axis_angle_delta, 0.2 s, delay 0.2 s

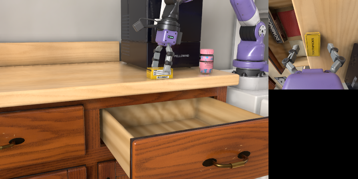R 415 63 945, 17 -1 -98, -10 -100 0, 82. Camera 785 763 1061, -37 -90 -22, -93 38 0

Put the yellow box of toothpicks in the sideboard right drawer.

gripper: 3.7
